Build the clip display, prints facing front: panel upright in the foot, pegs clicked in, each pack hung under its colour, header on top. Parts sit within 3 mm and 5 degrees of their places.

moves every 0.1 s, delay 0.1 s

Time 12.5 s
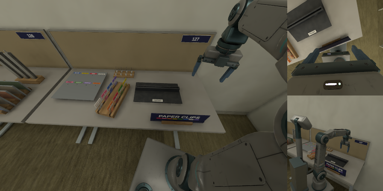C550 R573573340500600501593500463110e545517256 E521551

hold
E510497
E535489
E569479
E601469
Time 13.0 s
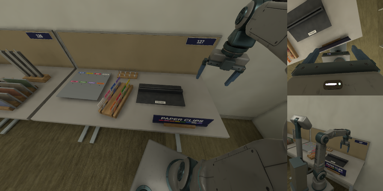C549 R577573337500600501591500459110e546518254 E524550

E619463
E618463
E598470
E564480
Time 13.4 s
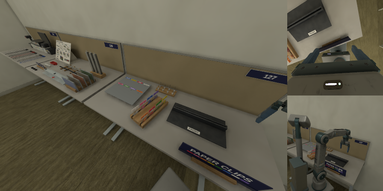C540 R617576283501600501560500420110e550520225 E553541

hold
hold
hold
hold
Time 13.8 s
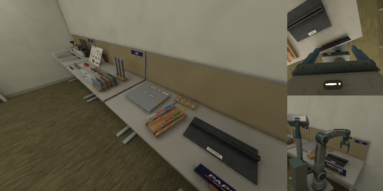C537 R624577262501600501546500411110e548521216 E562538

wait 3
R500497500
R500492500e500492500
R500485500e500483500
R500479500e500478500
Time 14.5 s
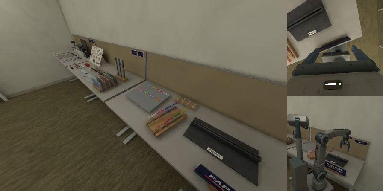C537 R624576262501600501546500411110e548521216 E562538

R500475500e500478500
R500473500e500478500
R500474500e500478500
R500477500e500478500
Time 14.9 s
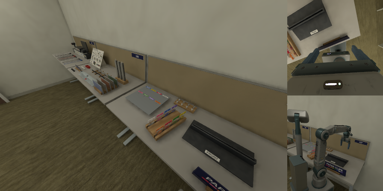C537 R624575262501600501546500411110e548521216 E562538

R500479500e500478500
R500479500e500478500
R500479500e500478500
R500479500e500478500
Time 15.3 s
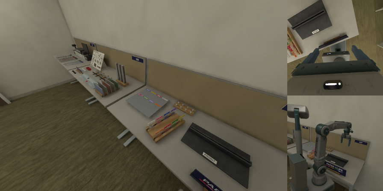C537 R624575262501600501546500411110e548520216 E562538

R500479500e500478500
R500478500e500478500
R500478499e500478500
R500479499e500478500
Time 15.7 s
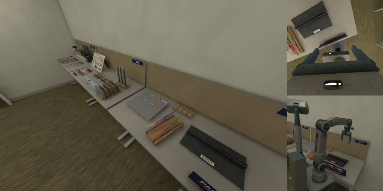C537 R624575262501600501546500411110e548521216 E562538

R500481500e500478500
R500484500e500478500
R500489500e500484500
hold
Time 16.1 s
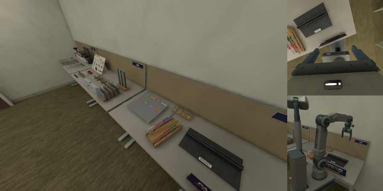C537 R624577262501600501546500411110e548521216 E562538

hold
hold
hold
hold
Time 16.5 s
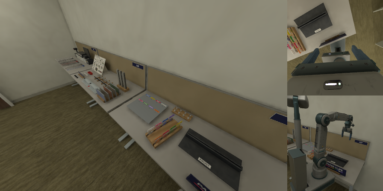C537 R624577262501600501546500411110e548521216 E562538

B499500502
B497500508
R500499500 B494500518
B490500528
B486500536
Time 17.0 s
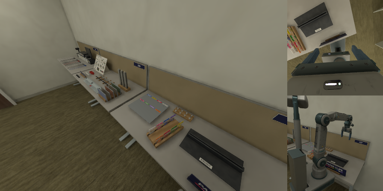C537 R624577262501600501546500411110e548521216 E562538

B483499544
R499500500 B481499551
B479499558
B476499563
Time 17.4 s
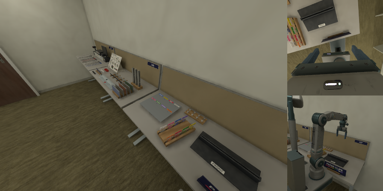C537 R624577262501600501546500411110e548521216 E562538

R499499500 B474498569
R499499500 B472498575
B470498579
B469498581
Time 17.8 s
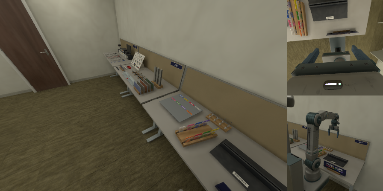C537 R624577262501600501546500411110e548521216 E562538

B468497584
B468497586
B468497585
B468497583
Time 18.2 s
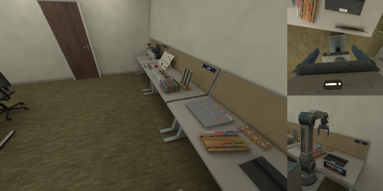C537 R624577262501600501546500411110e548521216 E562538

B468497582
B469497580
B471497576
B472498572
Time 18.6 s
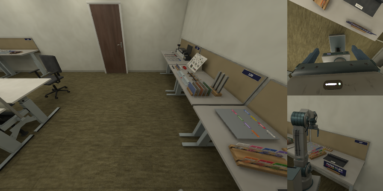C537 R624577262501600500546500411110e548521216 E562538

B474498567
B476498562
B479498557
B481498548
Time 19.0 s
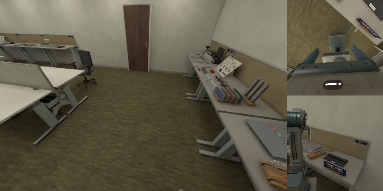C537 R624577262501600501546500411110e548521216 E562538

R501500499 B484499540
B487499533
B491499526
B494499519
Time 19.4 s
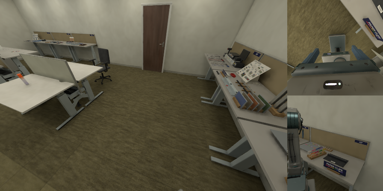C537 R624577262501600501546500411110e548521216 E562538

R501500500 B497499509
R501500499 B501499503
B507499502
B514499503
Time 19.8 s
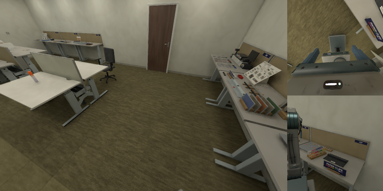C537 R624577262501600501546500411110e548521216 E562538

B520499506
B526499508
B532500510
B538500512
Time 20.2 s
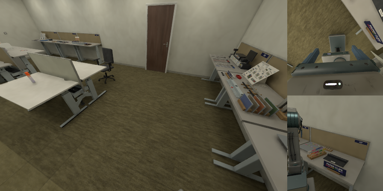C537 R624577262501600501546500411110e548521216 E562538

B543500513
B548501513
B553501514
B557501513
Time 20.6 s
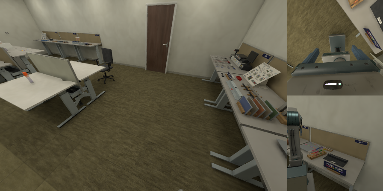C537 R624577262501600501546500411110e548521216 E562538

B561501512
B565502513
B568502513
B571502511
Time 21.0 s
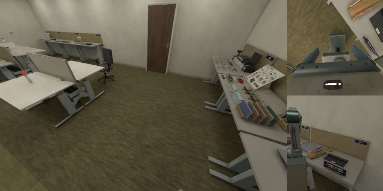C537 R624577262501600501546500411110e551521218 E562538

B573502509
B574502509
B575502508
B576502508
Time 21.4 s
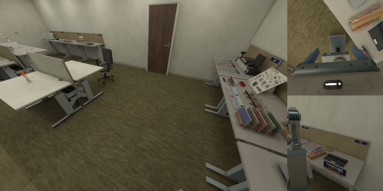C537 R624577262501600501546500411110e548521216 E562538

B576502508
B575501507
B573501506
B572501506
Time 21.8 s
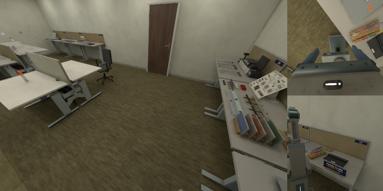C537 R624577262501600501546500411110e551521218 E562538

B570501508
B567501507
B563501507
B560501506
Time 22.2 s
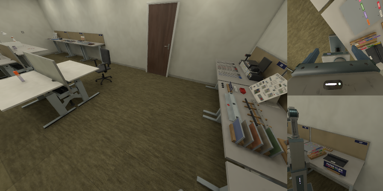C537 R624577262501600501546500411110e548521216 E562538

B556501505
B551501504
B546501504
B541500503
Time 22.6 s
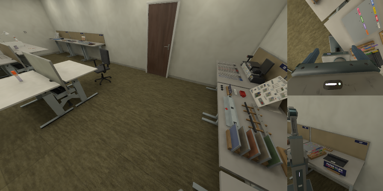C537 R624577262501600501546500411110e550521217 E562538

B536500503
B530500503
B524500504
B517500502
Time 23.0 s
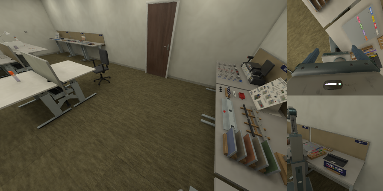C537 R624577262501600501546500411110e549521217 E562538

B511500502
hold
hold
hold
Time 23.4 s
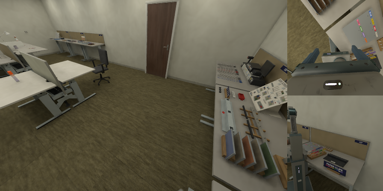C537 R624577262501600501546500411110e548521216 E562538

B500500500 E496501
E483501
E461502
E434502
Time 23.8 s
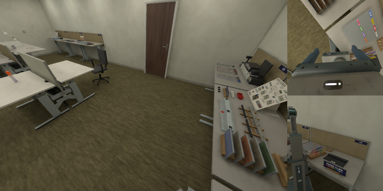C537 R623577264501600501548500412110e548521217 E561538

E407503
E382504
E361505
E344506
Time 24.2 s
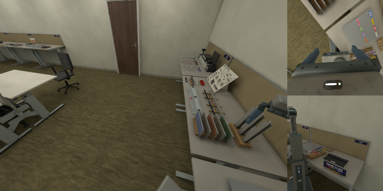C538 R605577304500600501574500433110e550521235 E542539

E331506
E323506
E320506
E322506
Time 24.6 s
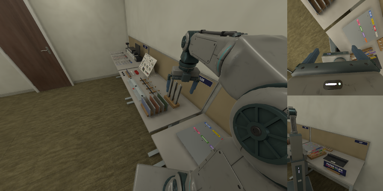C539 R533576356500600501600500496110e535521268 E502540

E330506
E342506
E360505
E381505
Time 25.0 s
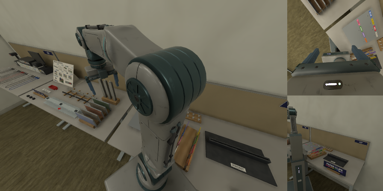C541 R440576348499600501577500564110e500520284 E460542

E407504
E434503
hold
hold
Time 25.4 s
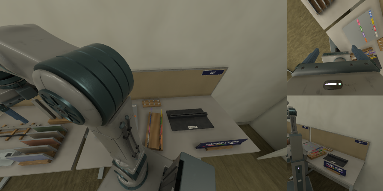C542 R394575312499600500542500591110e477520281 E434543

hold
hold
hold
hold
hold
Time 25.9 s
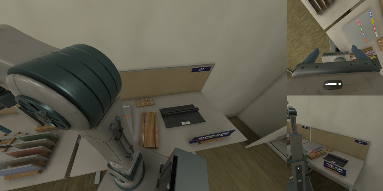C542 R390575306499600500536500593110e474520279 E431543

R508507502498496499500
R516515504496491497500
R522520508495486497500
R522523510494483497460
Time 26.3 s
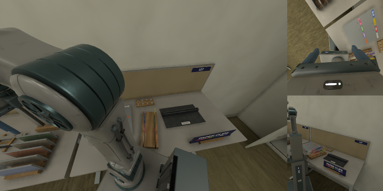C542 R393578307501600497530502595110e475520279 E431543

R521526513493482497460
R519528516493482497464
R516528517492482496500
R515529518493481496500
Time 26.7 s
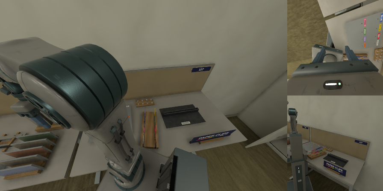C542 R402589312507599489505511599066e476520280 E431543

R512530520493481495500
R511530522493482495500
R508530523493483495500
R506530523494482495500
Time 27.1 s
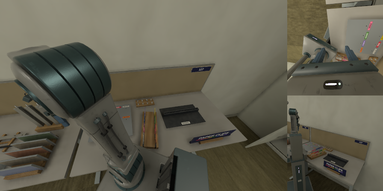C542 R408602320517597482480522595066e468520285 E431543

R504529523494482494500
R503529523494482493500
R501530524494482493500
R499529524494483493500
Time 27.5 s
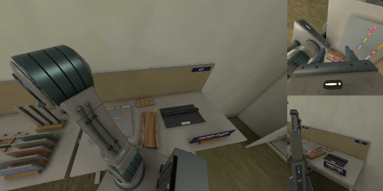C542 R410616331533592479456535583066e456524294 E431543

R497529525495483493500
R495528525495483493500
R493528524495483492500
R492527524495483491500
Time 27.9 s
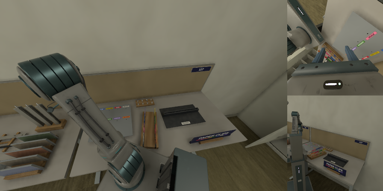C542 R409627340545587480443545568066e442531304 E431543

R491527525496482491500
R490526525496483491500
R488526524495483491500
R486525523495483491500
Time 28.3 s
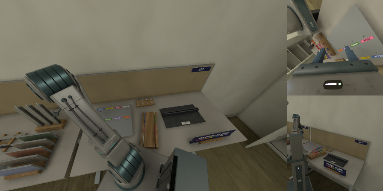C542 R406638351561579488435558549066e428542314 E431543

R485524523496483491500
R485523523496484490500
R484524523496484490500
R482523522496484490500
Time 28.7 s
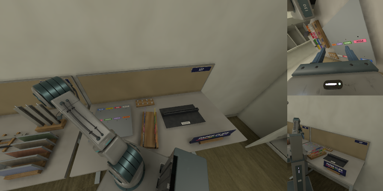C542 R399650362574567500435572525066e415557320 E431543

R481522521495484489500
R480521521495484489500
R480521521496484489500
R480520519496484489500
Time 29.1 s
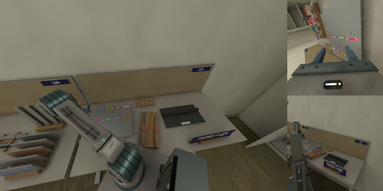C542 R391659371582556514443582505066e405575324 E431543

R482518517496485489500
R484516515496486490500
R489513511497489493500
R494509506498493496500
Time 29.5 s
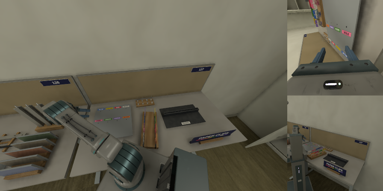C542 R384666378585545527456589490066e398592323 E431543

R498504502499496498500
R499501501
hold
hold
hold
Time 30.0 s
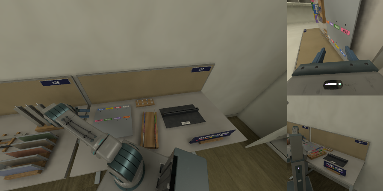C542 R382668379585542532460591485066e396596323 E431543

R501506500
R502514500499500500500
R503523501
R504527502
R508524503501500497500
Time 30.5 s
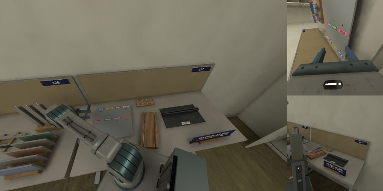C542 R383674379585542532460591485066e396599323 E431543

R512518504502500493500
R515511506504500490500
R518506507505500488500
R519504507505499488500
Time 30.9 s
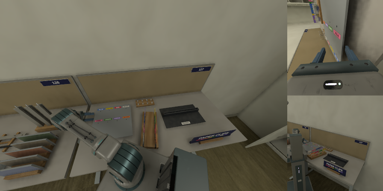C542 R388682381588534532469594487066e395609324 E431543

R518503507505500488460
R512501505503500491460
R507499503502500495460
R503497501501500498475
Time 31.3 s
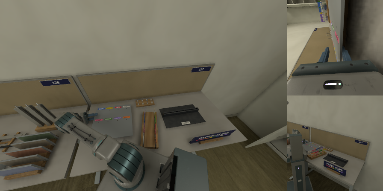C542 R395683384592517534485599493025e395616324 E431543

R502497500
R501499500
R500498500
R500497500
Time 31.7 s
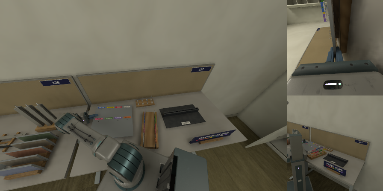C542 R396682384593513535488599496006e395616324 E431543

R500497500
hold
R500499500
R500499500
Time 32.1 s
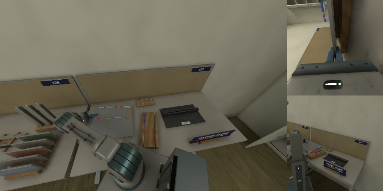C542 R396681384593514535487599495006e395615324 E431543

hold
hold
hold
R500490500
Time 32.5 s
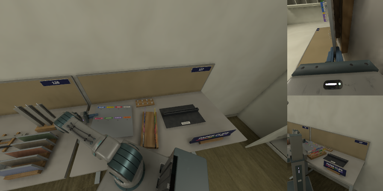C542 R396680384593514535486599495006e395614324 E431543

R500480500
R500471500
R502470500500500497500
R507467501
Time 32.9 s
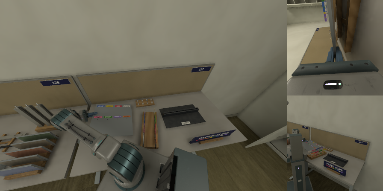C542 R396674384592517535484599494006e395607324 E431543

R515464502502500497500
R527460503504499497500
R535459504506499497500
R541460504507499497500
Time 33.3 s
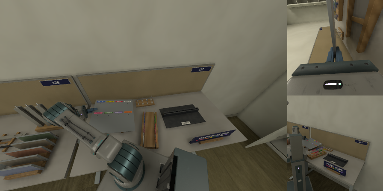C542 R402660385592514537486599497006e397591322 E431543

R544463504509499496500
R545465504510499496500
R546466504511499497500
R547467504511499498500
